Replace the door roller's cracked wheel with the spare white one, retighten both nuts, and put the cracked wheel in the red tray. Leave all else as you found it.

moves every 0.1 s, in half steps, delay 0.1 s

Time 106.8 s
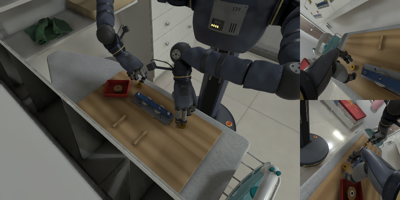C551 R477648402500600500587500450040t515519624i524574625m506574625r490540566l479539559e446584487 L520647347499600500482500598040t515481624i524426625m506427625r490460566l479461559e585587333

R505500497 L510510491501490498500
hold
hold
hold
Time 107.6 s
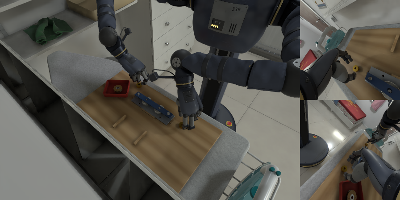C551 R478651401500600500587500450040t515519624i524574625m506574625r490540566l479539559e445585486 L522651346501600500475500597040t515481624i524426625m506427625r490460566l479461559e585586333

R502532501 L500532500
R500528500 L500528500
R500520500 L500520500
R500512500 L500512500
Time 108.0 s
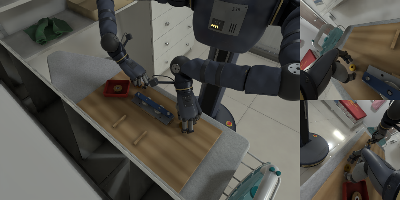C551 R478657401500600500587500450040t515519624i524574625m506574625r490540566l479539559e445586484 L522658346501600500475500597040t515481624i524426625m506427625r490460566l479461559e584590333

R500506500 L500506500
hold
hold
hold
Rt500508500i500492500m500492500 Lt500492500i500507500m500508500
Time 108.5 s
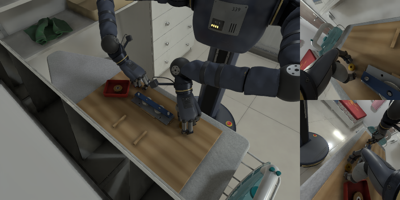C551 R478658401500600500587500450040t515519624i524574625m506574625r490540566l479539559e445586484 L522658345500600500475500597040t515481624i524426625m506427625r490460566l479461559e584591333

Rt500512500i500488500m500488500 Lt500488500i500510500m500511500
Rt500511500i500489500 Lt500489500i500510500m500510500
Rt500503499i500499499m500499499r500500499 Lt500498500i500501500m500501500
Rt501507498i499498499m500497498r500500497l500500498 Lt501494499i500501500m500502499r500500498l500500498
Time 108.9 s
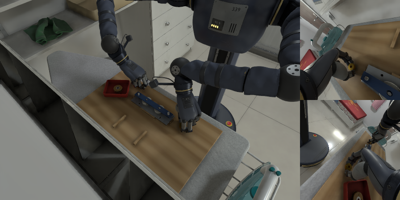C551 R478658401500600500587500450021t515529624i524564625m506565625r490540566l479539559e445586484 L522658345500600500475500597021t515472624i524435625m506436625r490460566l479461559e584591333

Rt501513496i499495498m500495497 Lt501489497i499504499m500504498r500500497
Rm500494498r500500497l500500497 Lt501488497m500506498l501500497
Ri499494498m500494498r500500497 Lt501488496i499507498m500508497r500500497
Rr500500497l501501498 Lt501489497r500500497l501499498
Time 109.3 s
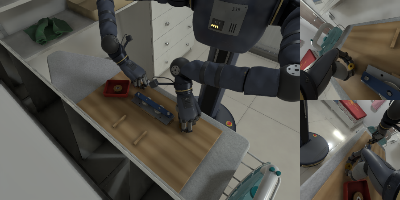C551 R478658401500600500587500450018t515531623i524564625m506564624r490540563l479539557e445586484 L522658345500600500475500597019t515469624i524435625m506436625r490460563l479461557e584591333

Rr500500497l501501498 Li499507498r500500497l501499498
R500496500i499494499r500500497l500501498 L502496501m499507498r500500497l500500498
R500494500 L502494501t501488497l500500498
R502488500r500501497l500500498 L500488500r500499497l500500498
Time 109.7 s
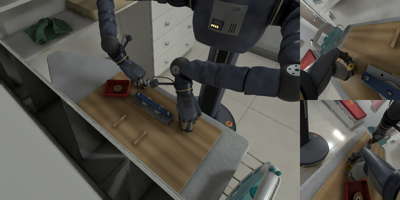C551 R478658401500600500587500450018t515531623i524564625m506564624r490540559l479541554e445586484 L522658346500600500475500597018t515470624i524436625m506437625r491460559l479460554e585591333

R502482501 L500482500
R500474500l500501498 L500474500l500499498e501478498
R500468500e499490506 L500468500r499499499
R500468500r499501499e499490506 L500468500
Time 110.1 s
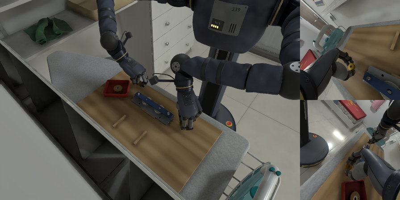C551 R478653401500600500587500450018t515531623i524564625m506564624r491541557l478541552e445585485 L522653346500600500475500597018t515470624i524436625m506437625r490459557l479459552e585587333

R500476500e501492504 L502476500e501480498
R500486500 L502486500t500488497r500499499l500499499e500482498
R500492500r500502499 Le500490498
L500498500
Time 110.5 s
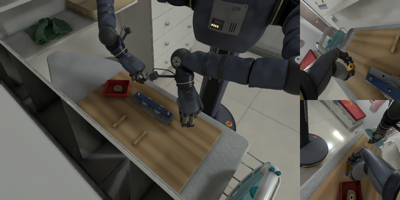C551 R478649401500600500587500450018t515531623i524564625m506564624r490542556l478542551e445584486 L522649346500600500475500597018t515470624i524436625m506437625r490458556l478458551e585584333

hold
R502500500
R501498498500498500500 L499498502500498500500
R501496496500494500500e499498496 L497496503498494500500e491486506
R501494487500488500500e495500477 L490494509500488500500e480478511
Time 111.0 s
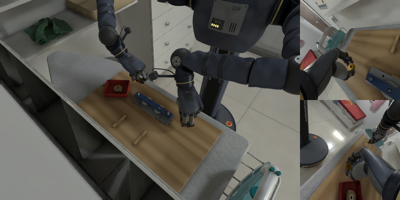C551 R478649401500600500587500451018t515531623i524564625m506564624r490543555l478542551e445584485 L522649346500600500474500597018t515470624i524436625m506437625r490458556l478458551e584583333

R501492477500478500500 L483492514500478500500e466478520
R501496469500468500500 L476494520500468500500e454478529
R500500463500464500500 L473500523500464500500e452494532
R499500461500462500500 L473502523500462500500e457528529
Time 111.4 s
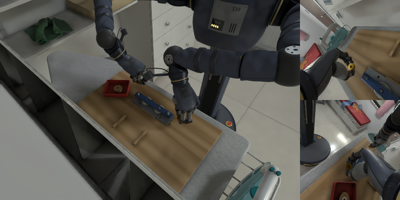C551 R478648396500600500595500468018t515531623i524564625m506564624r490543555l478542551e443583474 L518648349500600500457500590018t515470624i524436625m506437625r490458556l478458551e575579339

R501500463500462500500 L473502523500462500500
R503500462500464500500 L475500524500464500500
R502500465500464500500 L475500524500464500500
R501500471500470500500 L478500520500470500500
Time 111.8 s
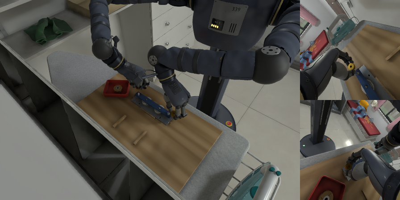C551 R478648387500600500600500495018t515531623i524564625m506564624r490543555l478542551e443584459 L512648354500600500434500575018t515470624i524436625m506437625r490458556l478458551e566586345

R501500479500480500500 L485500514500480500500e476500522
R501500487500488500500 L492500508500488502500
hold
hold
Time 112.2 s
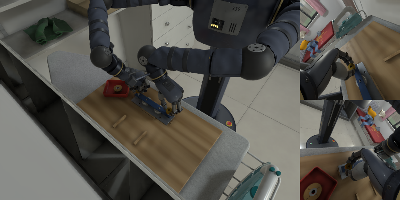C551 R478648383500600500600500509018t515531623i524564625m506564624r490543556l478542551e444584453 L509648357500600500424500565018t515470624i524436625m506437625r490458556l478458551e563586348

L500498500
hold
hold
R498500500 L500502500t500488496r500499500
R498502500 L500504502
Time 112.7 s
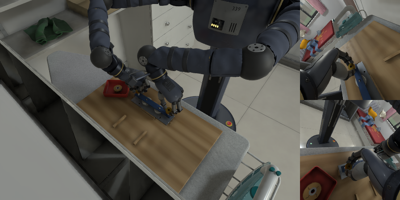C551 R478648383500600500600500509018t515531623i524564625m506564624r490543555l478542551e444584453 L509648357500600500424499565018t515470624i524436625m506437625r490457556l478458551e563586348

R498506500 L500506502
R498508500 L500506502
R498508500 L500508500
R500508500 L500508500
